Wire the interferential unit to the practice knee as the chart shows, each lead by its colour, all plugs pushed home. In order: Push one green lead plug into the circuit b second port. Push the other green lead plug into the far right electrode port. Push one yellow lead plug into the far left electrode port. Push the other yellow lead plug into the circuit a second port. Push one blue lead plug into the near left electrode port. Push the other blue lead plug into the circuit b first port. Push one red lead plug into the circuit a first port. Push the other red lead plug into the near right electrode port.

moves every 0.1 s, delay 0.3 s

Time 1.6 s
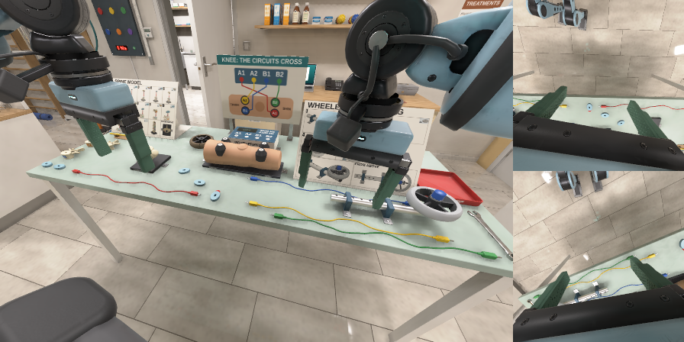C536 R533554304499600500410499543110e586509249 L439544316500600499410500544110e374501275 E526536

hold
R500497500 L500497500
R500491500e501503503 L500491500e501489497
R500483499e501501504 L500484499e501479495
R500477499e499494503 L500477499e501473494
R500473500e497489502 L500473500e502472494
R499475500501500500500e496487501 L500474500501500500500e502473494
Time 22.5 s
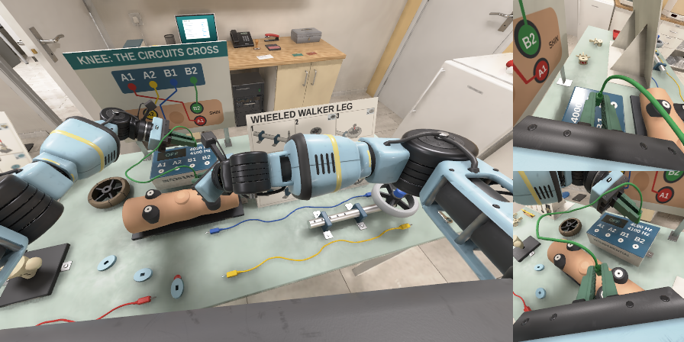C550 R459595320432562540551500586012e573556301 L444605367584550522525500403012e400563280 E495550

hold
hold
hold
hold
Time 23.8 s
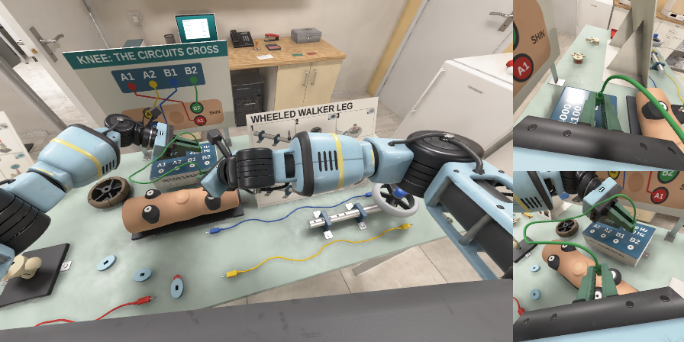C550 R461596325432561540551500586012e576556301 L449607362584549522525500403012e394566275 E495550

R501509501 L501510498
R500508500 L500508500
R500511500 L501511500
R500512500 L501513500
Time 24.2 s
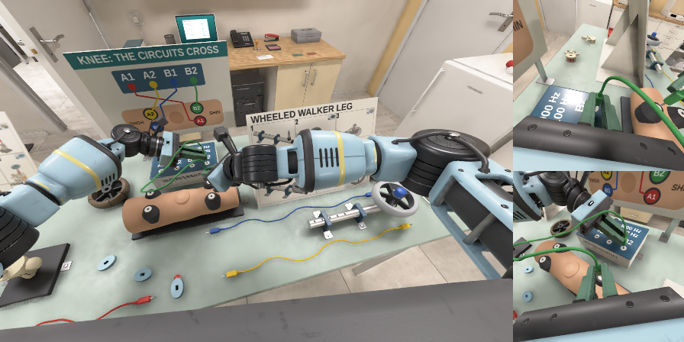C550 R463598329432561541551500586012e577556300 L454611357584549522526500403012e390569271 E495550

R500514500 L501515500
R500516500 L501516500
R500517500 L501518500
R500517501 L501516500
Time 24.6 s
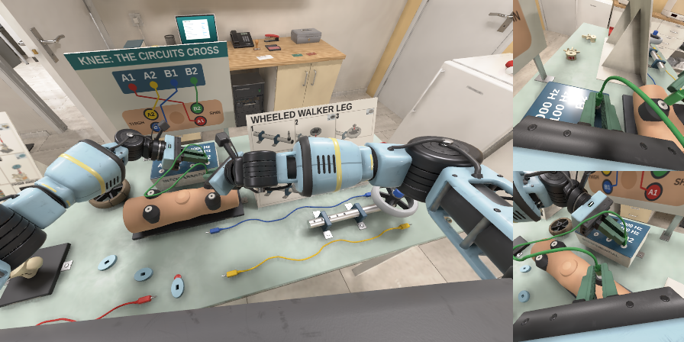C550 R463602329432560541551500586012e577559300 L454614358585548523526501403012e392571272 E495550

hold
L501516500
hold
hold
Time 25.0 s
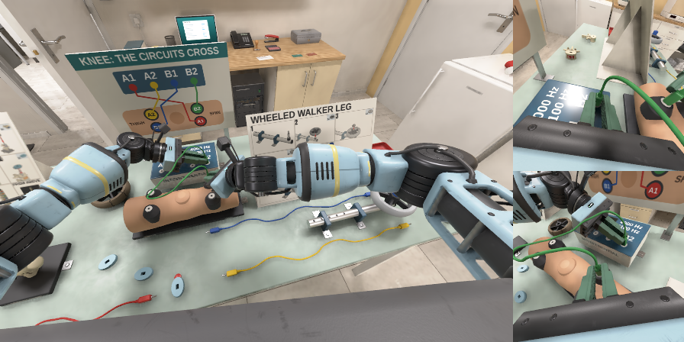C550 R463604330431559542551499586012e577562300 L453616358585547523526501403012e393573273 E495550

hold
R500508500 L500509500
R501503500 L500504499
R501501499 L500501499
R501499499499500499500e500493502 L499500499
L499499499
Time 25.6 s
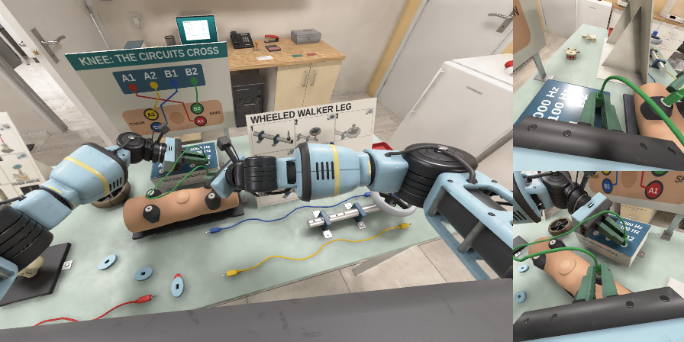C550 R463604330431559542551499586012e577562300 L453616358585547523526501403012e393572272 E495550

hold
hold
R502499499500500499511 L499500499499500500511
R502500499
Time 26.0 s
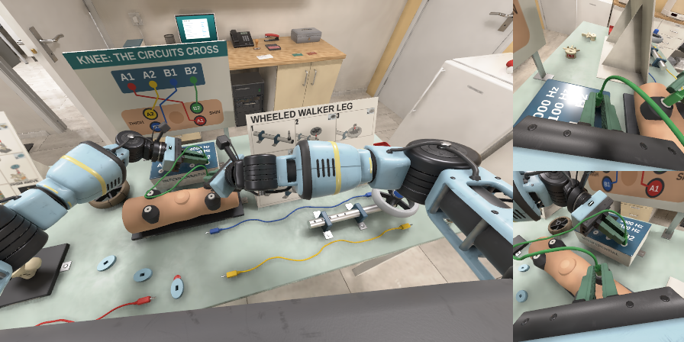C550 R463603329431560541551500586012e577560299 L454615357585548523526500403012e392571271 E495550

hold
R501501499 L498500499500500501500
R507495496499499498500 L489496497499500504500
R515489491499498496500 L479490495498500508500
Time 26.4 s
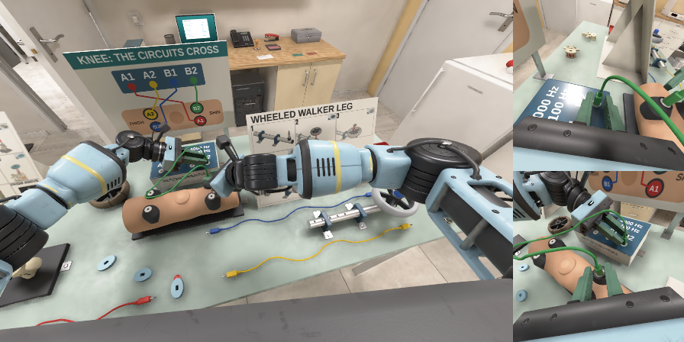C550 R464603329432561541551499586023e577559300 L453615357585548522526499403023e392571271 E495550

R525483488499497492500 L471484493497500513500
R532483487498496488500 L470481491496500516500
R538486490497495485500e521460499 L469478491495500518500e482464498
R541494492497495485500e520464497 L471480491495500518500
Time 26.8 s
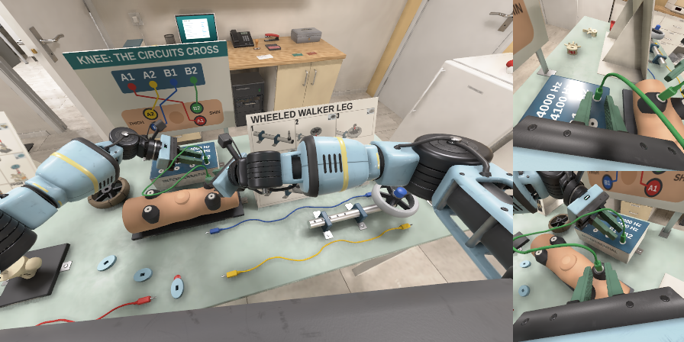C550 R467601327433563540550499587023e580556300 L449613356581554522526500403023e388568270 E495550

R544496494498495485500 L473479491495500518500
R545498494497495484500 L475480489495500518500
R545497494497495484500 L480479487495501518500
R545497494497495484500e519479490 L484482483495500519500
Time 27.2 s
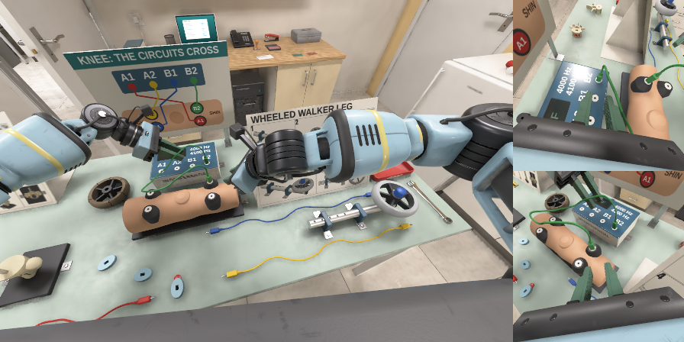C550 R482595322444576534543492590023e589541299 L436604352565574518526500403023e381554269 E495550

R545497494498495485500e518481489 L492483478495500519500
R546497494498495485500e518484488 L498484473495500518500
R547498494497495484500e517485488 L506486468495500518500
R546498495497495484500 L514487464495500518500
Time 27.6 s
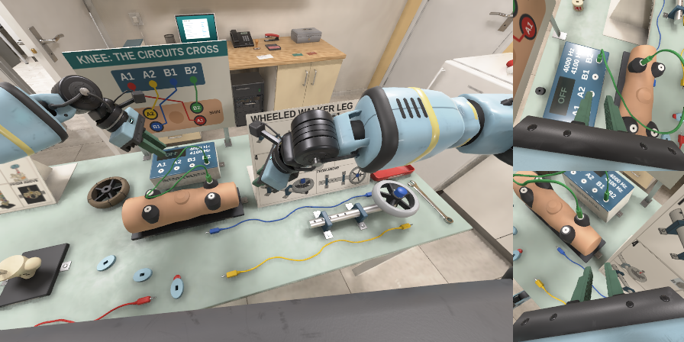C550 R502594320461588527534486593023e599532295 L427595346543589512526500403023e377543267 E495550

R546498495497495484500 L519489460495501518500
R546498494497495484500 L521489458495501518500e509480507
R546498494498495484500 L523491457495500518500
R546499495498495485500 L524493457495500518500
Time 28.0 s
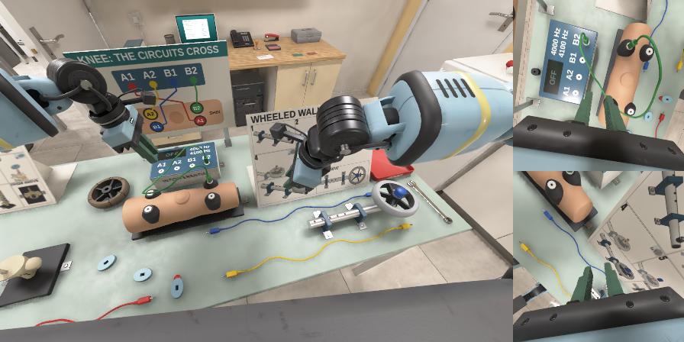C550 R521593317479595522523483596023e607526290 L429589333518598505526500403023e376534266 E495550

R545499495497495485500 L526497456494500518500
R546500494497495484500e513493487 L529501456494500518500
R546500494498495484500e512493487 L531507457495500517500e538489525
R546500494498495484500e513496487 L532512459495500516500e545483526
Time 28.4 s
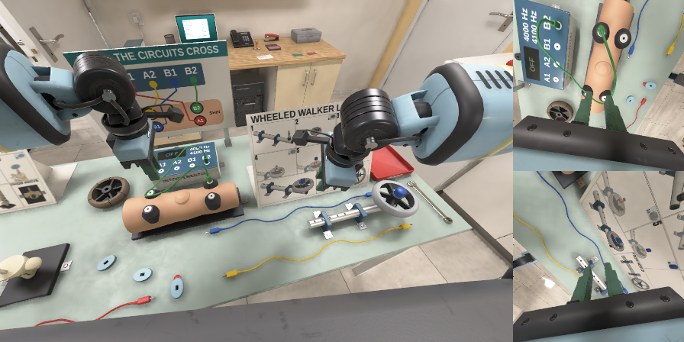C550 R541592315499598518511482598023e614523284 L438584315491600499525501403023e381527270 E495550

R545501494498495485500e513499487 L531517461495500514500e548489525
R545501495498496485500 L531521464496500513500e553493523
R545501495498496485500 L531526467496499512500e557498520
R545501494498495484500 L531529469497499511500e557510518
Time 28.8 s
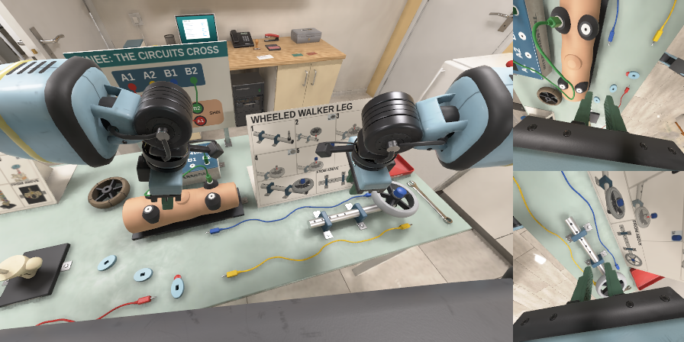C550 R561592312521597516499484599023e620521278 L451587297465593492525501403023e397521281 E495550

R545502494498495484500 L531531471497500509500e556519514
R545502494497495485500 L531533472497500509500e553528511
R545500495498495485500 L531531474498500509500e553530506
R545503493498495485500 L530534474497500509500e553532501
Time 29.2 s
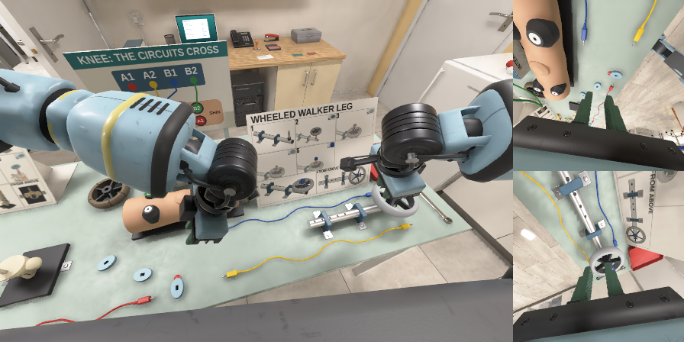C550 R580592310540590516489488599023e626522271 L465597282449585487525501403023e421521289 E495550

R544504493498495485500 L527536482497500508500
R541509492498496486500 L522538491498500508500
R528514493498497490500e510517488 L511531504499500505500
R513515494499498495500e505515495 L502519513e504519498
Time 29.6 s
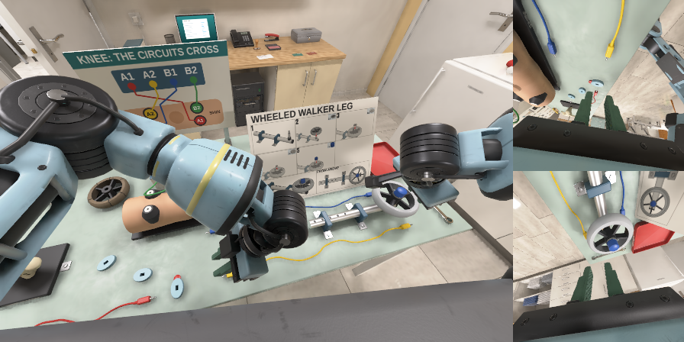C550 R600593307558580517479495598023e633525263 L478611270437576484525500403023e445534292 E495550

R503511496 L497509512500500500500e495511500
R500505499501500499500 L498504505
hold
R501500500
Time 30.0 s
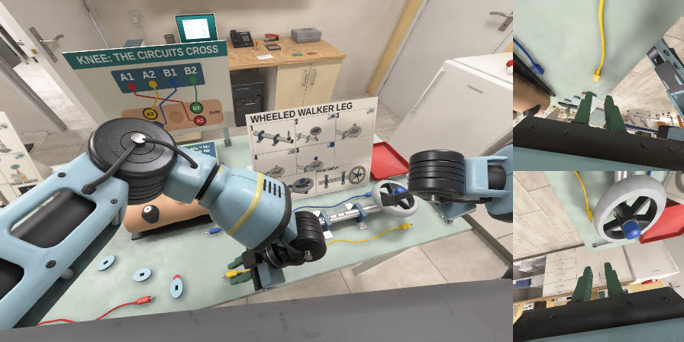C550 R612598304568571518474501597023e636531258 L484624271431570482525500403023e456545290 E495550

hold
hold
L500504501
L501509502500501499500
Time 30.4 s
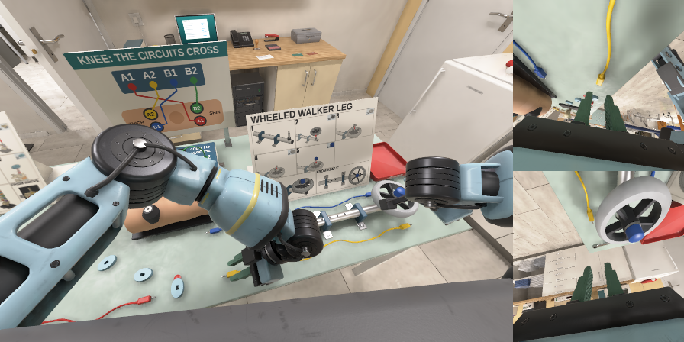C550 R613600304569570518474500597023e637532258 L483625272431570482525500403023e455547290 E495550

L501513502
L501513501
L500513501
L500512501
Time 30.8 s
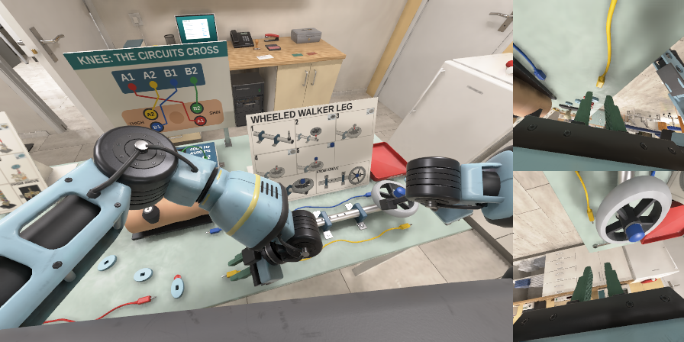C550 R613600304569570518474500597023e637532258 L484627272431571483524500403023e455548290 E495550

L500509500
L500506500
L500504500
hold
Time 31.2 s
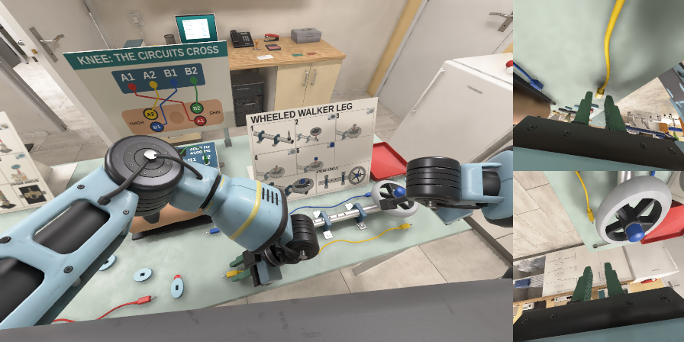C550 R613600304569570518474500597023e637532258 L484632273431571483524500403023e457551289 E495550

hold
L500500500500500500477
hold
hold
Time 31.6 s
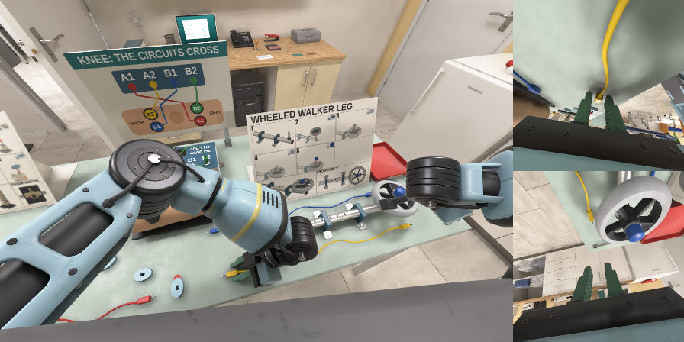C550 R613600304569570518474500597023e637532258 L484634273431571483524500403023e457553289 E495550

hold
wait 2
R488499498 L492491498
R474498495 L483481495
R459496493 L474471494
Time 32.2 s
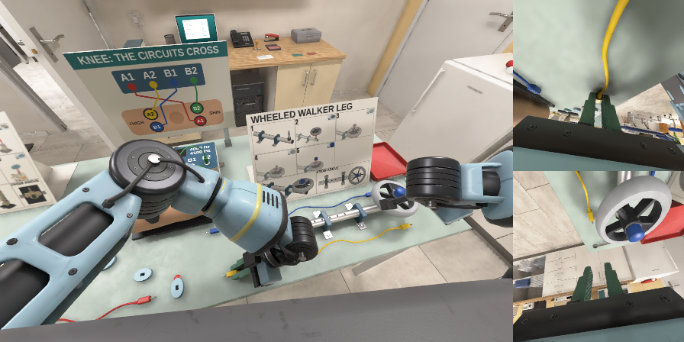C550 R613600304569570518474500597023e637532258 L484634273431571483524500403012e457553289 E495550

R450497491e468492544 L468466492
R447499490e461493547 L463466491
R447502490e455495546 L459472490
R447507489e448494545 L454481489
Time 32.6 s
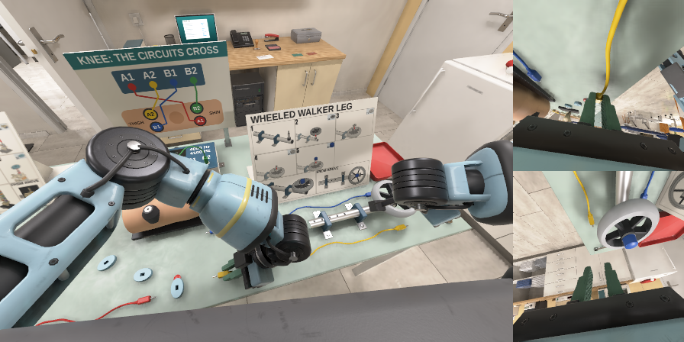C550 R603599302569570519474500597023e632530267 L477627271432571483524500403012e450547291 E495550

R449511488e441491541 L451490489
R450516487e437494536 L449495489
R452519487e436501529 L450496490
R454524486e440514523 L450496490
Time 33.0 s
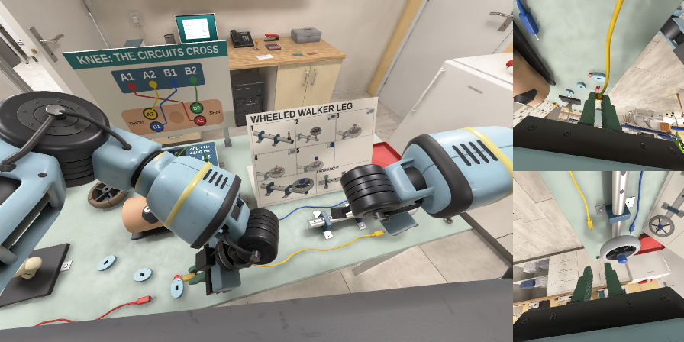C550 R580600298569570519474500597023e612528287 L460615267432571483524500403012e433536293 E495550

R455528486e441518518 L450496489
R458529487500500501500e443517512 L450495489
R462530488e451520507 L452495490
R474529492 L462497492
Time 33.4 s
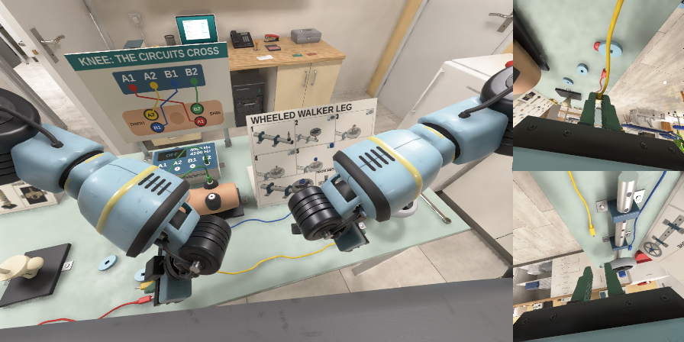C550 R561607293569570518474500597023e584530300 L441614263432571483524500403012e413531289 E495550

R488524497 L474498495
R497515500 L486499498
R500507500 L494499499
hold
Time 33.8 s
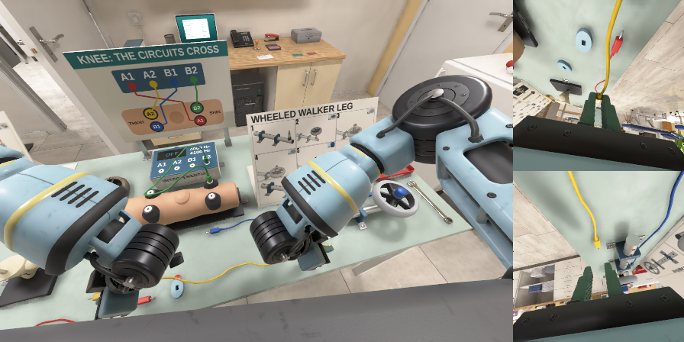C550 R544620286569570518474501597023e564538304 L418611258432571483524500403012e395526280 E495550

hold
hold
hold
R498504501
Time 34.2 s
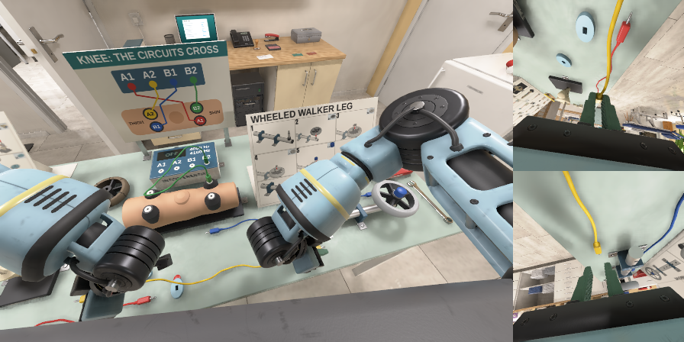C550 R543624286569571518474500597023e562541303 L414611257431571483524500403012e391525277 E495550

R495508501500501500500
R494512501
R495514502501501501500
R497514502501501501500
R499513501
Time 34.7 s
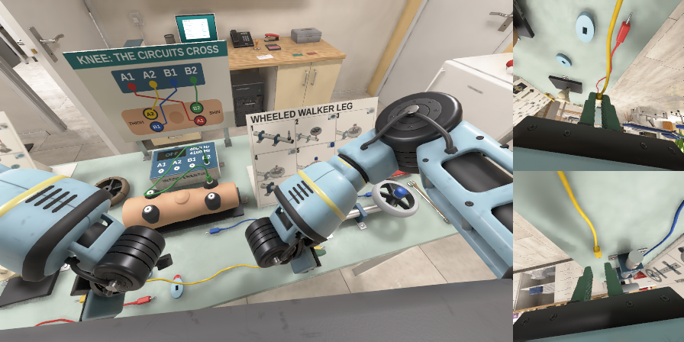C550 R541627286569571517475501597023e561542303 L414611257431571483524500403012e391525277 E495550

R500510500
R500507500
hold
R500501500
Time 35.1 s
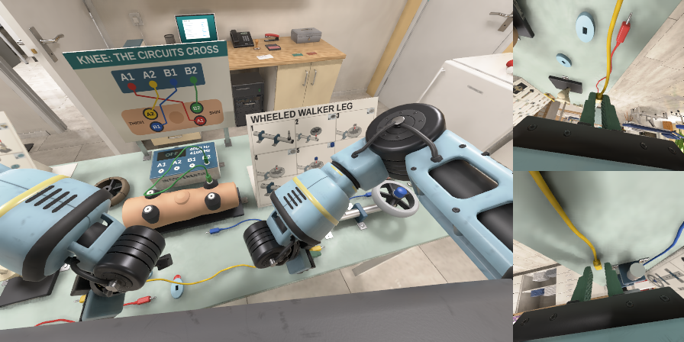C550 R540632287568571517476500597023e559546303 L414611257431571483524500403012e391525277 E495550

R500501500500500500477
hold
hold
hold
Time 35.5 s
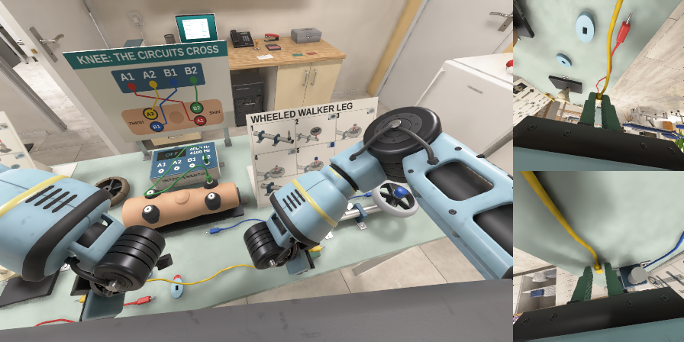C550 R540634287568571517476500597023e559548303 L414611257431571483524500403012e391525277 E495550

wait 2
R493489500500501503500 L499493508502499497500
R484477501501503506500 L499485518504498494500e484479484
R475467504502504510500e501487499 L500477528506497491500e478472475
R468462509502505513500e505473501 L503474535507496488500
